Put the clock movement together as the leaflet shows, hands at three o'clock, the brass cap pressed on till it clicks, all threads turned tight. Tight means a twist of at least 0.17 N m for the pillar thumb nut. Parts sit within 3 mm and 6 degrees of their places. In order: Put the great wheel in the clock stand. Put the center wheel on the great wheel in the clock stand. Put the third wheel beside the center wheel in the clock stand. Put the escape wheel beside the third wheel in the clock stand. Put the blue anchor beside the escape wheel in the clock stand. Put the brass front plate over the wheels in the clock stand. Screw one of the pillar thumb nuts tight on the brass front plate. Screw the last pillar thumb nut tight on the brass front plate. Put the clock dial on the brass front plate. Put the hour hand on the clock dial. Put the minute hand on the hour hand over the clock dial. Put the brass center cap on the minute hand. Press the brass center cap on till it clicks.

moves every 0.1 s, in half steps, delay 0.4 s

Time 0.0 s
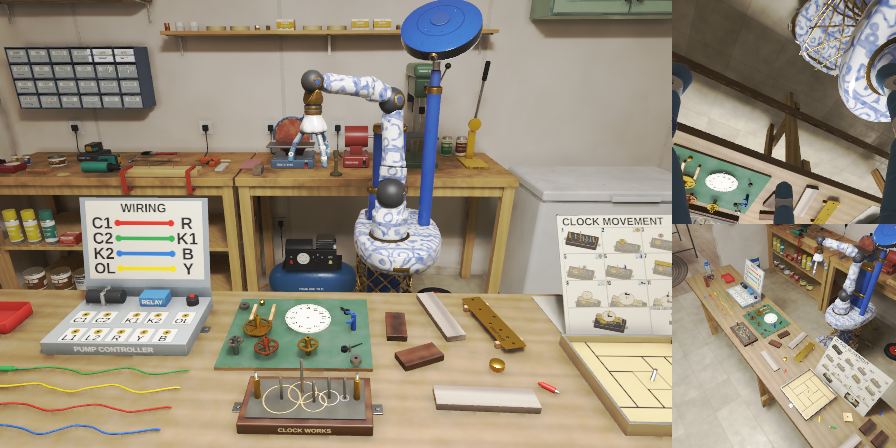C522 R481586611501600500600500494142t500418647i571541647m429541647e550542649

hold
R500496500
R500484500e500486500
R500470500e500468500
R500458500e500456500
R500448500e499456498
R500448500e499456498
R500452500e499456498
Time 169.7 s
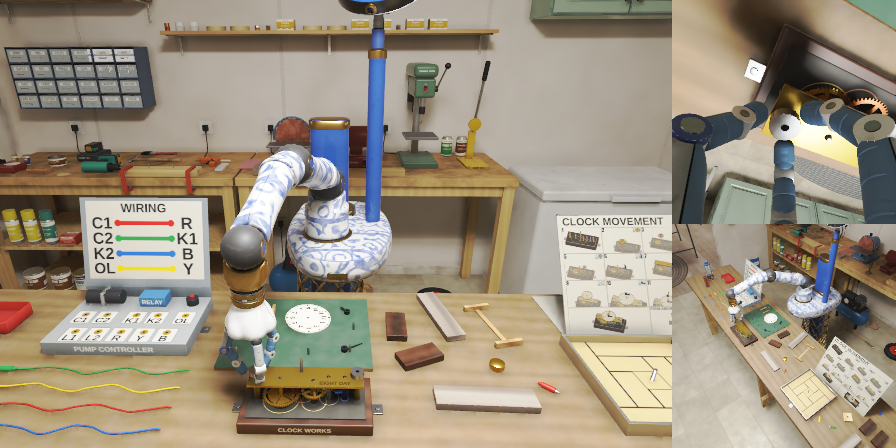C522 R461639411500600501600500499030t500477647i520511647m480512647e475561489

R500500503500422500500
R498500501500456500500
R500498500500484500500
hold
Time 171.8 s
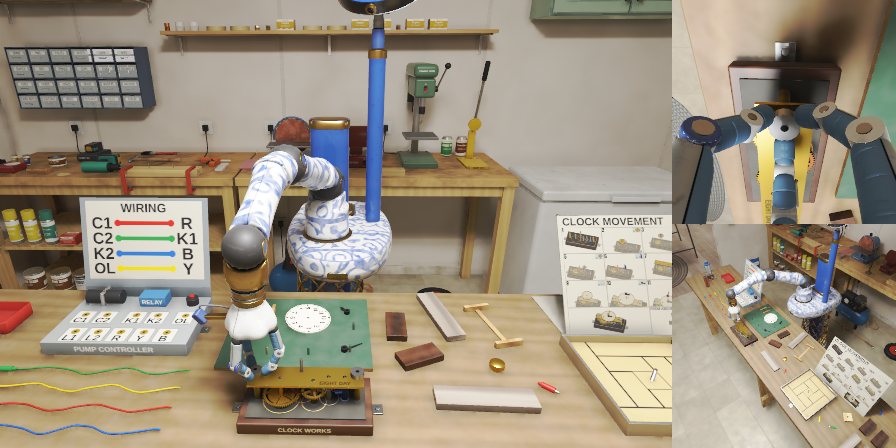C522 R461639411500600500554500584020t500483647i516509647m485510647e471561490

R500500500499612498500t500509496i490496495m509492495
R500500500500612500500i488496494m510492494e522498496
R502500499500612500500t500510495i488495494
R502500499500614500500
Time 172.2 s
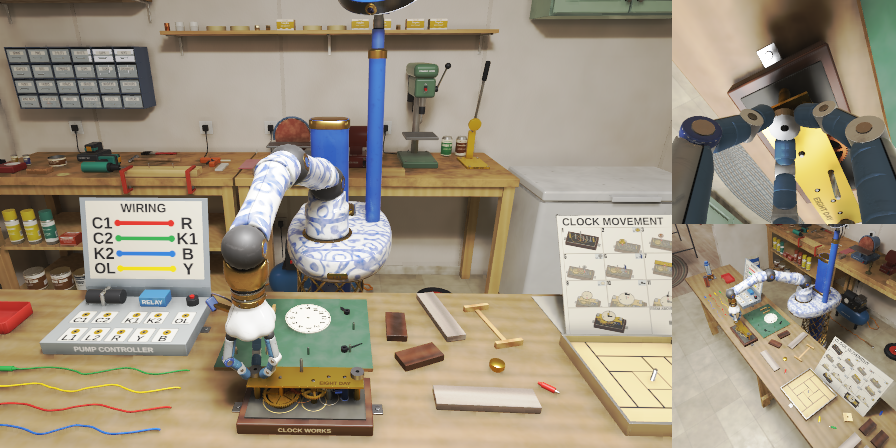C522 R461639411500600501589500545020t500483647i516508647m485510647e472561490

R500498500500614500500
R500500500500614500500
R500500500500614500500
R500498500499612498500
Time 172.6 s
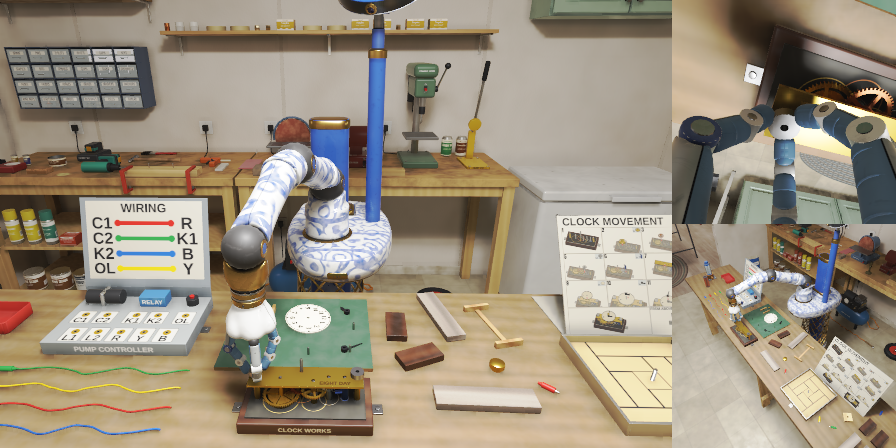C522 R461639411500600500594500466019t500483647i516509646m485509647e476560489

R500500500499614498500
R500500500500614500500
R500500500500612500500
R502500499500614500500
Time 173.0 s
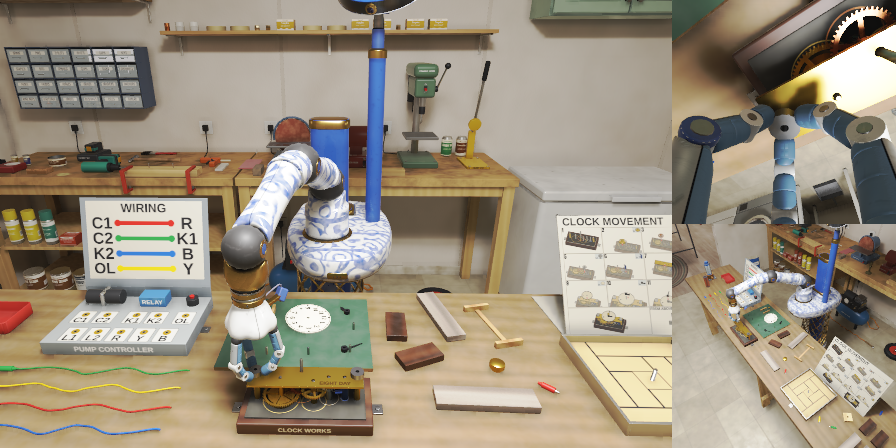C522 R461639411500600500530500405019t500483647i516509646m485509647e480560488

R500498500499614498500
R501500502499614498500
R501500502500614500500
R503498500500614500500
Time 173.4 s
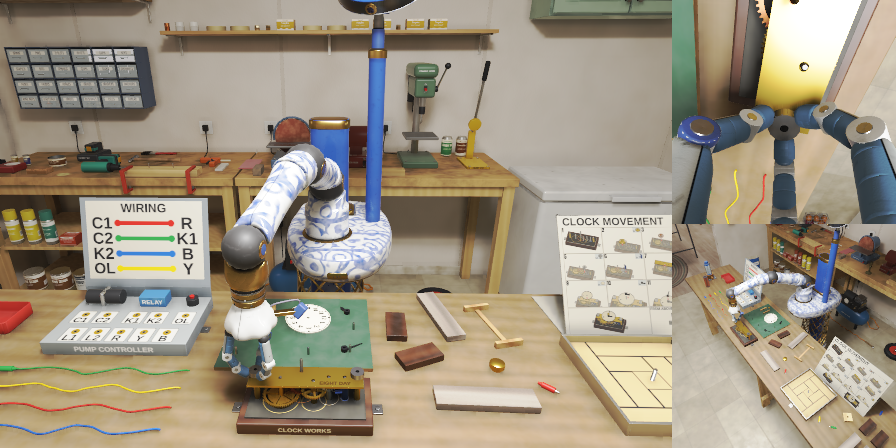C522 R461639411500600500450500413019t500483647i515509646m485509647e483560488

R502500499500614500500
R501500502500614500500t500509496m510491494
R501500502500612500500
R501500502500614500500
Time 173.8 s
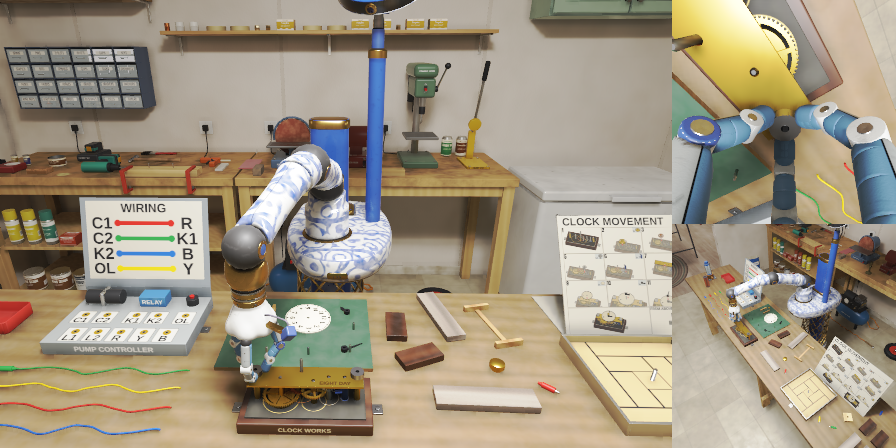C522 R461639411500600500405500468019t500483646i515509646m485509647e485560488

R503500500500614500500
R503500500500614500500
R503500500500604500500e519510498
R503500500500588500500
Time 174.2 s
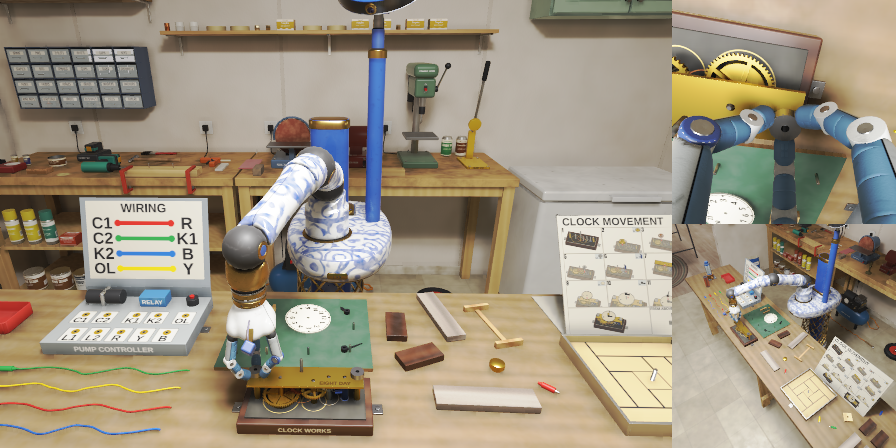C522 R461639411500600500412500547019t500483646i516510646m485509646e488562487

R504500502500560500500
R503500500500530500500
hold
hold
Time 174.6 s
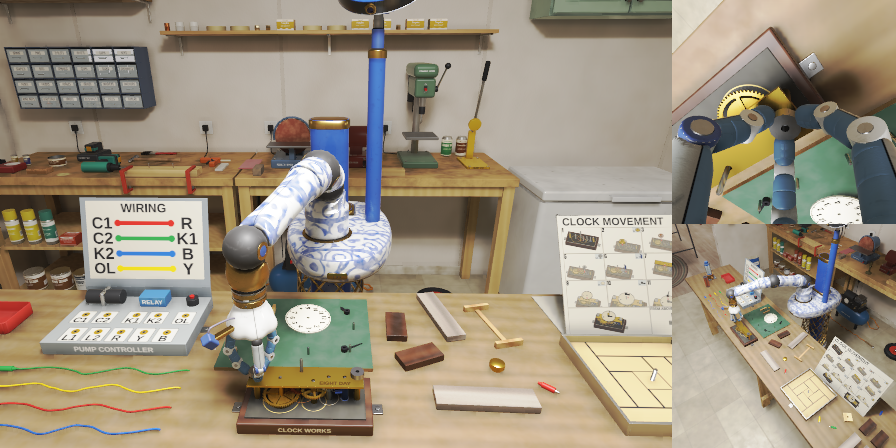C522 R461639411500600500471500596019t500483646i516509646m485509646e490563486

Rt500507497i491496496m507494496
R504500502499494498500t500502499i497499499m502498499
R504500502499486498500t500499500i501500500m499500500
R503498500500472500500t500499500i501501500m499501500
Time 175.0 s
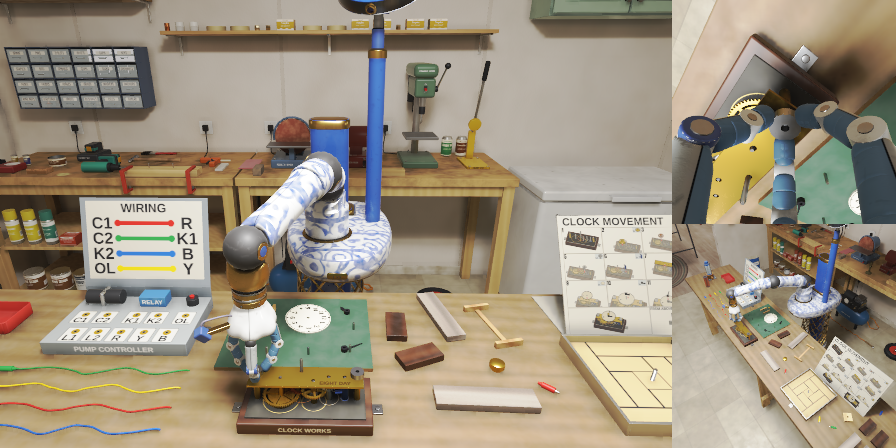C522 R461639411499600500491500600019t500483647i516509646m485509646e491564486

R503500500501448502500t500499500i501501500m498501500
R501500502500424500500t500498500i501501500m497501500
R500500500500402500500t500497500i502500499m497502500
R498500501500390500500
R497500500500386500500i502500499
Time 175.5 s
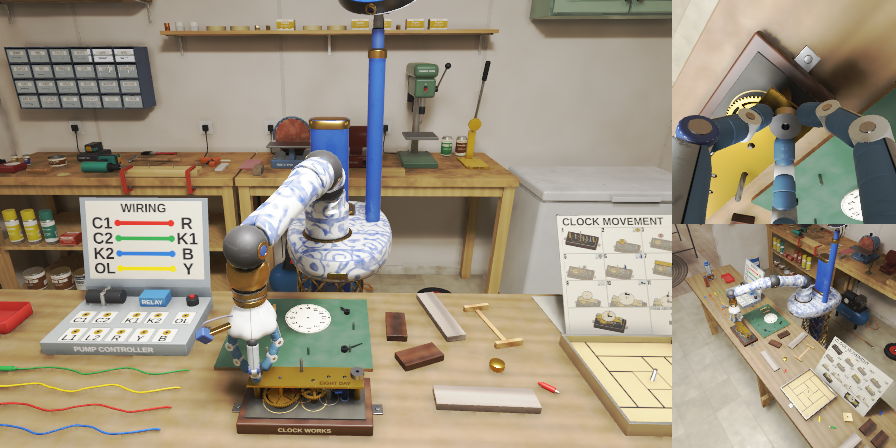C522 R461639411500600500482500598023t500481647i518510647m484509646e491563486

R498498501500386500500t500499500i501500500
R498498501500386500500i499500500m499500500
R500500500500384500500
R497500500501384502500i499500500
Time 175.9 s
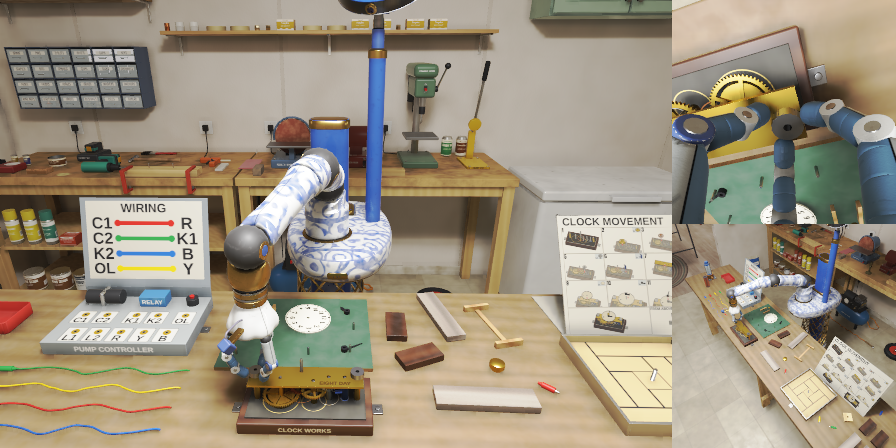C522 R461639411500600500425500566028t500479647i520512646m482511646e489562487

R497500500501386502500
R500498500500386500500
R500498500500384500500
R500498500500386500500
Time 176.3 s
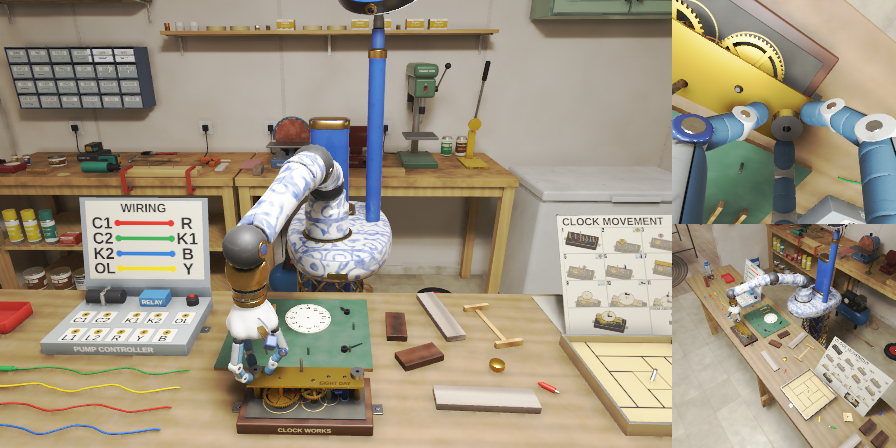C522 R461639411500600500401500489029t500478647i520512646m481511646e486561487

R499500498500386500500
R499500498500386500500
R498500501501386502500
R500500500501384502500
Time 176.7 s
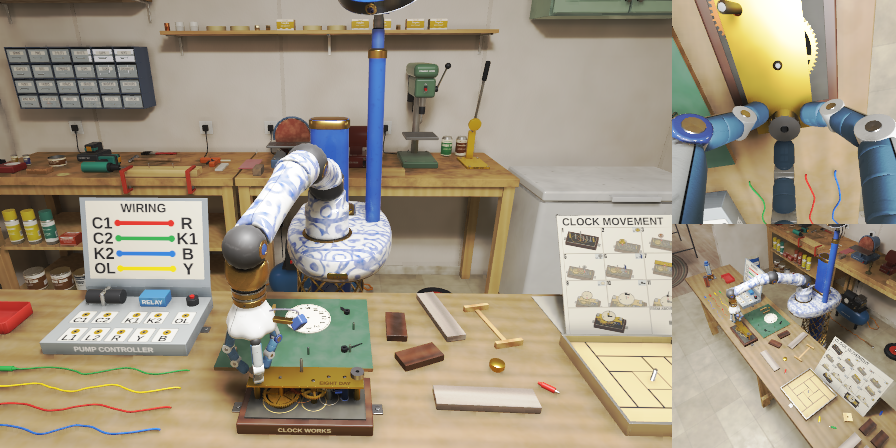C522 R461639411500600500441500419029t500478647i520512646m480511646e483560488

R500500500500386500500
R500500500500386500500
R500500500500386500500
R503500500501384502500
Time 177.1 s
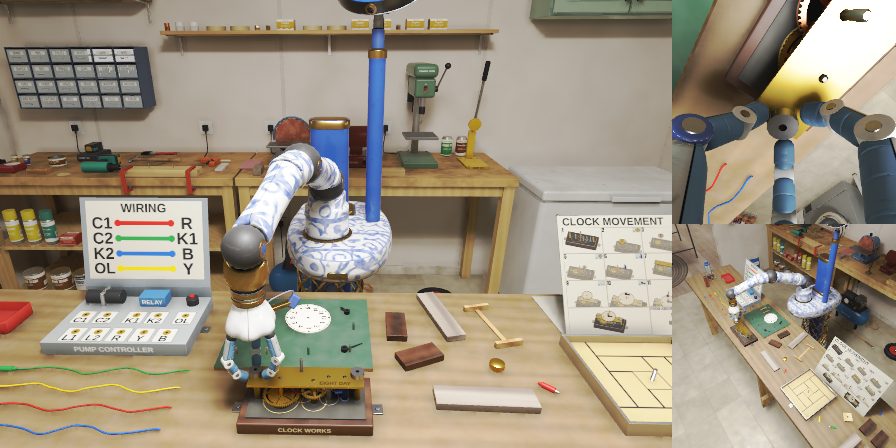C522 R461639411500600500520500402029t500478647i520512646m480511646e479560489

R500500500501386502500
R500498500500386500500e494498502
R500500500500386500500
R501500502500384500500
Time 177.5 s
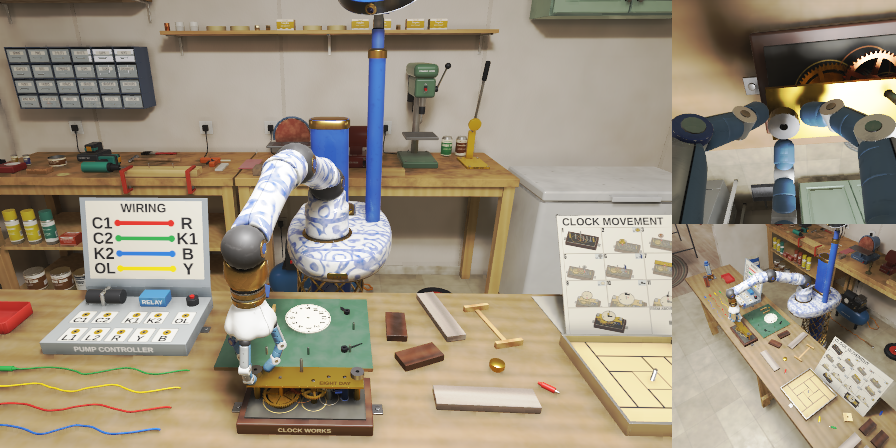C522 R461639411500600500586500449029t500478647i520512646m480511646e476560489

R501500502500388500500
R500498500500402500500
R500500500500424500500
R500500500500456500500
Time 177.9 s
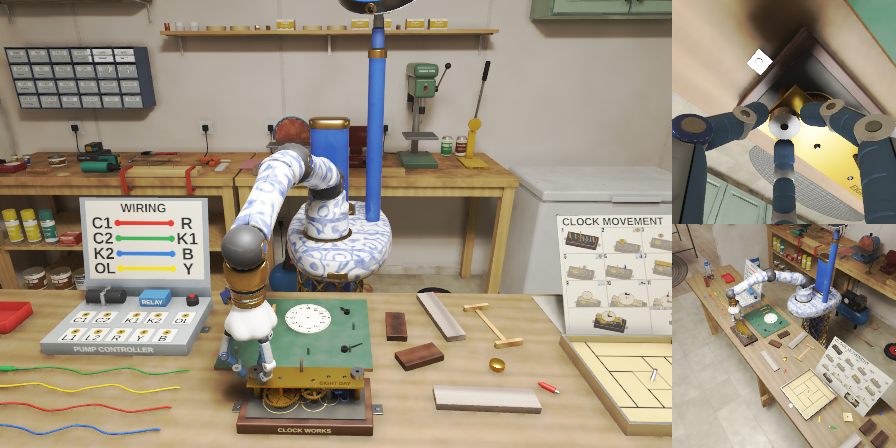C522 R461639411500600500595500530029t500478647i520512646m480511646e474560489

R500500503500482500500
hold
R500498500
hold
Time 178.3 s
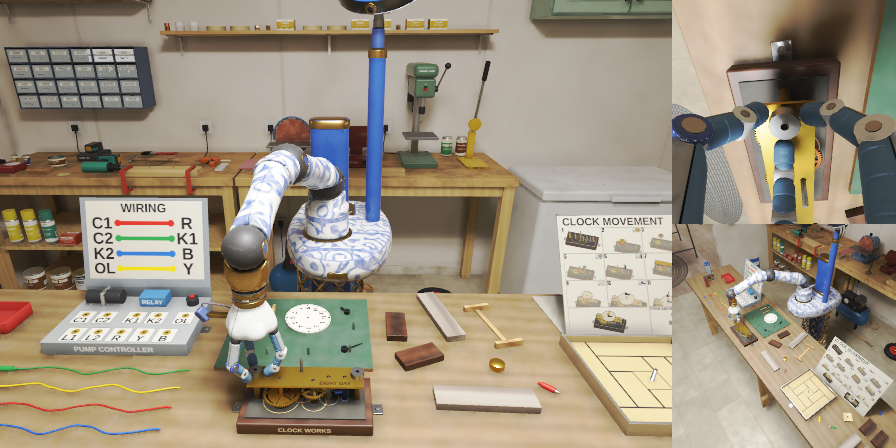C522 R461639411500600500554500584029t500478647i520512646m480511646e472561490

hold
R498500501t500504499i499499500m502499500
R497500500t500506499i497498500m504498500
R497500500500502500500
